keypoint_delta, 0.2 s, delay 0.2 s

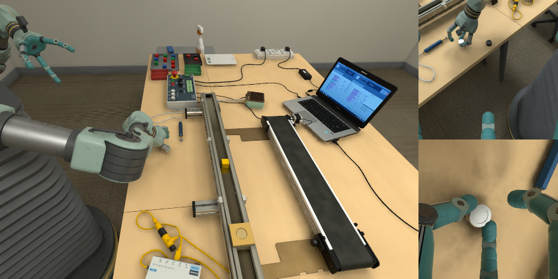R -168 682 691, 20 84 50, 96 -27 6, 35, tips 0 -22 147, 28 16 147, -18 12 147. L -528 367 743, 75 48 -46, -30 -38 -88, 142, tips 0 82 147, 71 -41 147, -71 -41 147. Camera 1448, 3 69 73, 100 -4 0

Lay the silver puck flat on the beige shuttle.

R502473497515496501486504499t500509497i501501500m509488494 L500500500
